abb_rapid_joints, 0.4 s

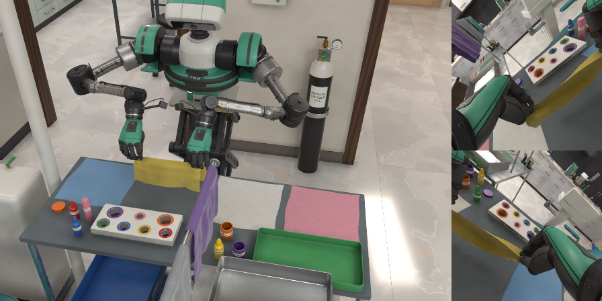R joints 75 50 -69 119 48 -81 62, 501 -113 150, 0 4 -100, 100 8 0, 0, tips 15 35 123, 21 45 124, 5 42 123, -13 47 122, -28 49 109. L joints 67 43 -62 118 42 -86 60, 501 89 149, 1 -3 -100, -100 9 -1, 0, tips 17 -33 123, 21 -46 124, 5 -43 123, -13 -47 122, -28 -49 109. Torso joints 258. Base. Camera 1694 427 1115, -79 -15 -59, -19 98 1
T_ROB_R: MoveAbsJ [74.6,49.9,-68.7,119.5,48.5,-80.7,62.0], vmax, fine, tool0;
T_ROB_R: g_MoveTo 0.0;
T_ROB_R: Set_thumb [15.3,34.6,122.9];
T_ROB_R: Set_index [20.9,44.6,123.6];
T_ROB_R: Set_middle [4.9,42.2,122.7];
T_ROB_R: Set_ring [-12.8,46.8,121.6];
T_ROB_R: Set_little [-27.7,49.0,109.0];
T_ROB_L: MoveAbsJ [67.5,43.0,-61.6,118.5,42.4,-86.4,59.7], vmax, fine, tool0;
T_ROB_L: g_MoveTo 0.0;
T_ROB_L: Set_thumb [16.5,-33.5,123.1];
T_ROB_L: Set_index [21.4,-46.2,124.3];
T_ROB_L: Set_middle [4.6,-42.8,123.3];
T_ROB_L: Set_ring [-12.8,-47.3,122.0];
T_ROB_L: Set_little [-27.6,-49.0,109.1];
Set_torso [258.0];
Set_base [0.0,0.0,0.0];

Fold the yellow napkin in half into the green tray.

T_ROB_R: Set_thumb [21.2,73.6,101.0];
T_ROB_R: Set_index [17.7,24.1,111.6];
T_ROB_R: Set_middle [5.0,34.8,118.2];
T_ROB_R: Set_ring [-12.8,47.6,121.4];
T_ROB_R: Set_little [-27.2,49.6,108.7];
T_ROB_L: Set_thumb [21.4,-73.6,101.1];
T_ROB_L: Set_index [17.3,-22.8,111.6];
T_ROB_L: Set_middle [5.3,-34.6,118.0];
T_ROB_L: Set_ring [-12.7,-48.0,121.9];
